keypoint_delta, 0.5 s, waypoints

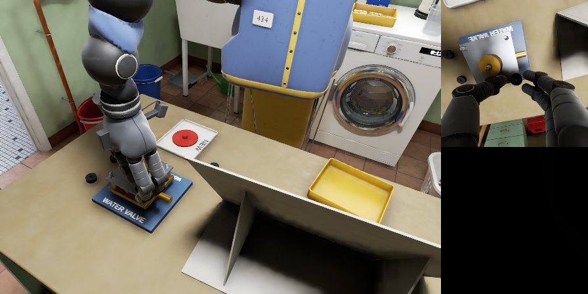R -151 455 403, 0 100 0, 70 0 -72, 31, tips 0 -27 177, 15 26 178, -15 26 178. Camera 552, 2 66 75, 100 -3 0

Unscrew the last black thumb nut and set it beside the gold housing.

R500502500515499485486499515t500512500i500488500m500488500
